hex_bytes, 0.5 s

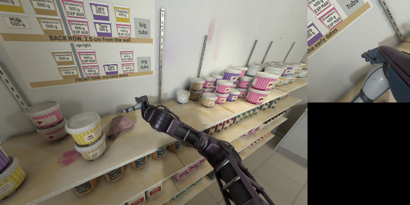R -110 233 419, -93 20 32, 33 0 95, 81, tips 13 -20 98, 17 99 100, 3 99 100, -10 99 97, -24 96 79. Base. Head -11 28. Camera 1687, 0 47 88, 100 0 0

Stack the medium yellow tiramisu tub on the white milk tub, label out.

8047F780080080080000080080080080080080080080080080080080080080080050294E801800800
